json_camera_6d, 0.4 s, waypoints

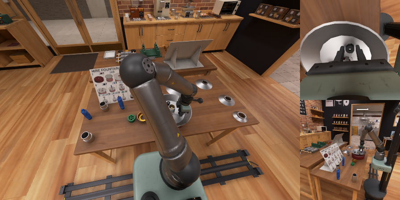R 219 89 719, 1 63 78, -1 78 -63, 36. Base. Camera 710, 0 -64 -77
{"arm": {"position": [0.219, 0.089, 0.719], "rotation": [1.000, 0.004, -0.015, -0.013, 0.775, -0.632], "gripper": 0.036}, "base": [0.000, 0.000, 0.000]}

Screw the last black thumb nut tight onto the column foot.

{"arm": {"position": [0.219, 0.089, 0.719], "rotation": [0.581, -0.631, 0.515, 0.814, 0.442, -0.377], "gripper": 0.036}, "base": [0.000, 0.000, 0.000]}
